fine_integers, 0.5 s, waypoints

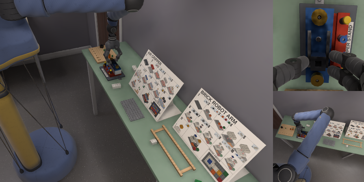R 668 -217 101, -1 0 -100, -95 32 1, 34, tips 0 -29 176, 15 28 178, -15 28 178. Base. Camera -207 -1364 1004, 54 54 -65, 73 -69 4
66770,-21719,10064,18343,-25468,-84,3449,0,-2892,17645,1517,2821,17801,-1517,2793,17799,0,0,0

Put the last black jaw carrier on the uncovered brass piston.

67445,-19954,12640,17907,-25796,-99,3540,0,-2913,17641,1517,2864,17795,-1517,2838,17797,0,-1,3
